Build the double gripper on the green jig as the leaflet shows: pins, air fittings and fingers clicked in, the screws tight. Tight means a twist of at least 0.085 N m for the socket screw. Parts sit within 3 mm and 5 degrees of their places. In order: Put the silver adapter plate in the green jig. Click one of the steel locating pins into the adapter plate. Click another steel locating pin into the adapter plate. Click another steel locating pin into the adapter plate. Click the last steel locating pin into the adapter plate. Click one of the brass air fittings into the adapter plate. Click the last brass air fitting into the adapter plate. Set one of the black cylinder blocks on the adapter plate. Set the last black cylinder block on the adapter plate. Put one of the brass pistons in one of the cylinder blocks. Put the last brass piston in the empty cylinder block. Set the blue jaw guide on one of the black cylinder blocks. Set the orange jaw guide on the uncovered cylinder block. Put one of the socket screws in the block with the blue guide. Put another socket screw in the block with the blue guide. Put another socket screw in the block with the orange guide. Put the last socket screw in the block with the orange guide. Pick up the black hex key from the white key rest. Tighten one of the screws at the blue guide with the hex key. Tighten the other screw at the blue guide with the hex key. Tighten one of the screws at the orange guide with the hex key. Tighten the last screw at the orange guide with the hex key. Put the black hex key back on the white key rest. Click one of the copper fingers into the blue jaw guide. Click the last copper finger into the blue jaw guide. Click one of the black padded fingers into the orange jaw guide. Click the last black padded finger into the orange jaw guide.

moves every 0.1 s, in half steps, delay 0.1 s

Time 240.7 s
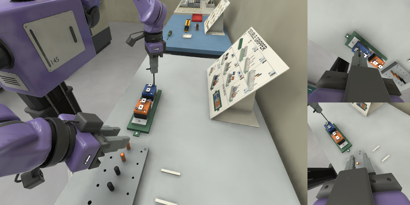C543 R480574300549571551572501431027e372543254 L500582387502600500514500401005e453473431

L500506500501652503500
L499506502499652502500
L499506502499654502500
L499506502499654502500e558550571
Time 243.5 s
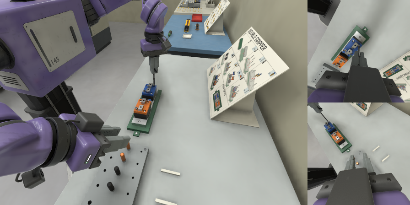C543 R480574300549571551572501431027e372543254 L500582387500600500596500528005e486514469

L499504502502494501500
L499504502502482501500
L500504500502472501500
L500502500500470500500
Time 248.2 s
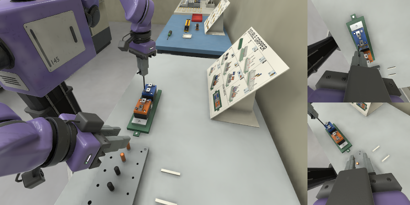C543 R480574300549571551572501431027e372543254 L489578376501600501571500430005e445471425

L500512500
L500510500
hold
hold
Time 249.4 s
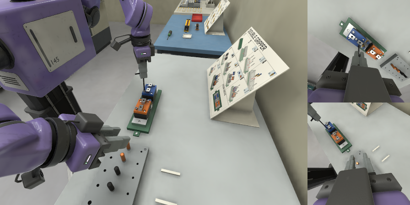C543 R480574300549571551572501431027e372543254 L489581376502600501513500401005e454473431

L500504500499652502500e572540563
L500504500500652500500
L500504500500652500500e569554560
L500504500500650500500
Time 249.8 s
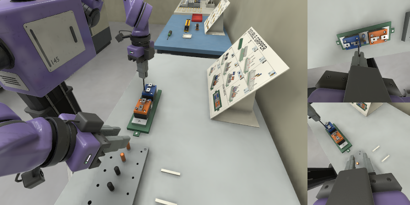C543 R480574300549571551572501431027e372543254 L489581376501600499431500428005e465479442

L500504500500650500500
L500504500500650500500e558564545
L498504499499652502500
L500504500499652502500
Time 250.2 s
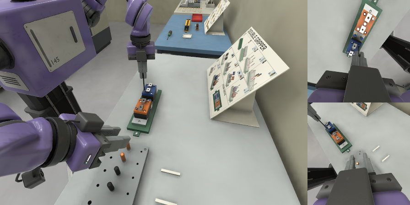C543 R480574300549571551572501431027e372543254 L489581376501600499400501508005e475488450

L500504500499652502500e543568532
L498504499497650501500
L498504499497650501500
L497504501497650501500e530564521
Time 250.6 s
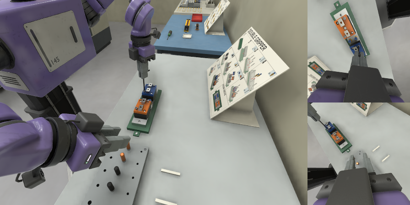C543 R480574300549571551572501431027e372543254 L489581376500600500444500583005e482499456

L497504501499652502500
L497504501499652502500e526564515
L500504500499652502500
L500504500499650502500e522562511
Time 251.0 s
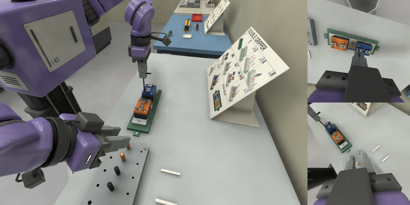C543 R481574300549571551572501431027e372543254 L489581377500600500529500596005e487508459

L499504502499646502500
L497504501500626500500
L497502501500600500500
L498492499499562502500e506522502
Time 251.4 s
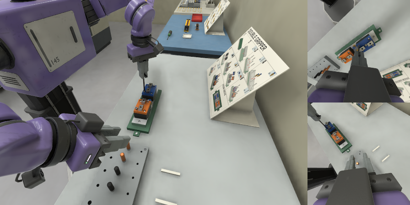C543 R480574300549571551572501431027e372543254 L489581377500600501591500541005e490517460

L498484499499526502500
L498482499499484502500
L498488499500450500500
L499494502500408500500e490466498
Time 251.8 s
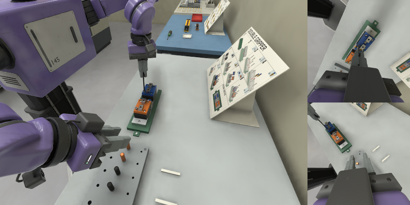C543 R481574300549571551572501431027e372543254 L489579377499600501598501519005e490519460

L500498500500378500500
L500500500500358500500
L500500500500352500500e481448493
L500498500500350500500
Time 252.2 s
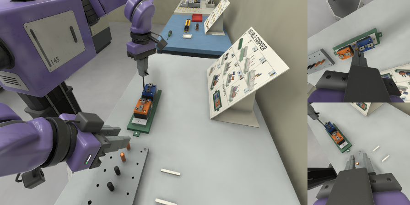C543 R481574300549571551572501431027e372543254 L489579377499600500568501573005e488512460

L498498499499350502500
L500500500499350502500e473444487
L500500500502350501500
L500500500502350501500e468444478
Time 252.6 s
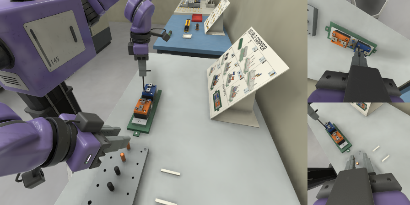C543 R480574300549571551572501431027e372543254 L489579376499600499475501597005e483500457

L502498501502348501500
L500498500500348500500
L502498501500350500500e456440470
L502498501500350500500
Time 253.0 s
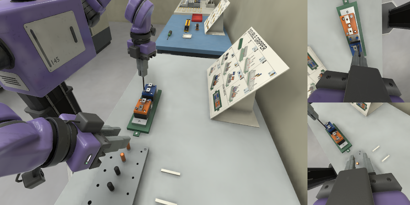C543 R480574300549571551572501431027e372543254 L489579376500600499414500551005e478492454

L502500501500350500500
L502500501500348500500e443446454
L500500500500350500500
L500498500499350502500
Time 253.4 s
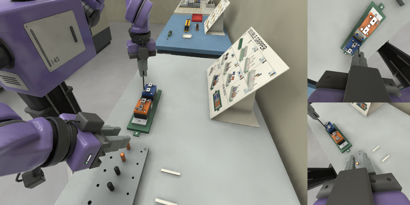C543 R481574300549571551572501431027e372543254 L489579377501600499406500465005e469482447

L502498501499350502500
L502498501500350500500e436466440
L502498501500350500500
L500500500500350500500
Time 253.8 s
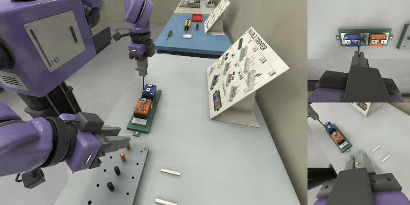C543 R480574300549571551572501431027e372543254 L489579376501600500479500402005e455473434

L500500500500354500500
L499500502500374500500
L500500500500402500500e463494464
L499502502500440500500
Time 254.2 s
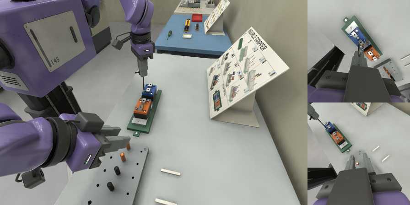C543 R480574300549571551572501431027e372543254 L489579376501600501551500414005e447471426

L501506503
L501506503
L500508500
L500508500
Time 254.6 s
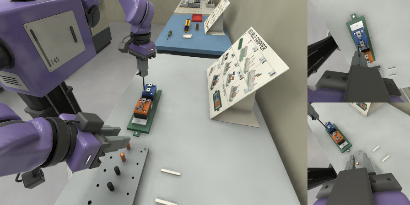C543 R480574300549571551572501431027e372543254 L489580377500600501572500430005e445471424

L500508500
L500508500
L499508502
hold
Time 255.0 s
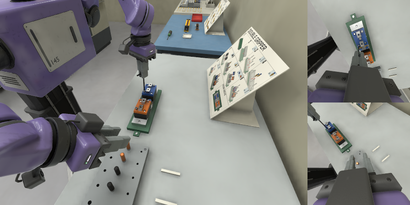C543 R480574300549571551572501431027e372543254 L489581377501600501571500430005e445471423

hold
hold
L498504499499524502500
L498504499499554502500
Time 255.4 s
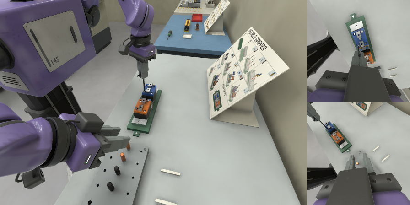C543 R480574300549571551572501431027e372543254 L489581377501600501571500430005e445471423

L498504499499594502500
L500504500500624500500
L498504499500642500500
L500504500500650500500e571524565
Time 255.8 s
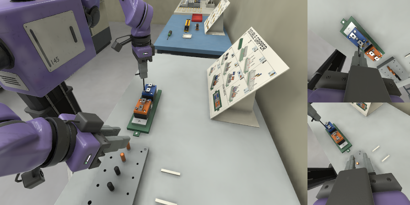C543 R480574300549571551572501431027e372543254 L489581377501600500524500403005e450472428

L500504500501652503500
L500504500501652503500
L500504500499652502500e572546563
L500504500499652502500
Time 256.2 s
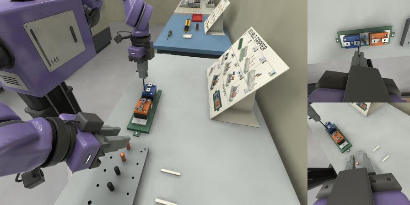C543 R480574300549571551572501431027e372543254 L489581376501600500440501420005e461476438

L500504500500652500500e567558559
L500504500500652500500
L500504500498652499500
L500504500497652501500e554564543
